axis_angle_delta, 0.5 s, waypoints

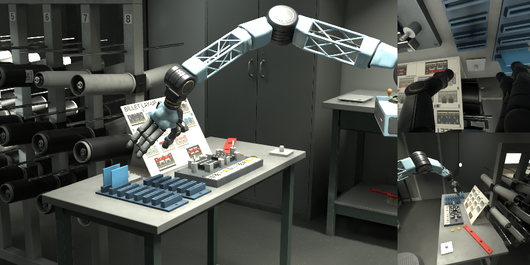R 949 159 1000, 36 -27 -89, 59 81 -1, 98, tips 0 -35 176, 30 107 170, 0 86 178, -30 107 170. Base. Camera 391 2115 1509, 20 -95 -22, -98 -20 0

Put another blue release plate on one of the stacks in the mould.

position: 8.5 9.8 -3.6; rotation: -0.39 -0.69 0.60 21.7; gripper: 9.7; thumb: 0.0 -0.1 0.0; index: 0.0 0.1 -0.1; middle: 0.0 0.0 0.0; ring: 0.0 0.1 0.0
base: 0.0 0.0 0.0
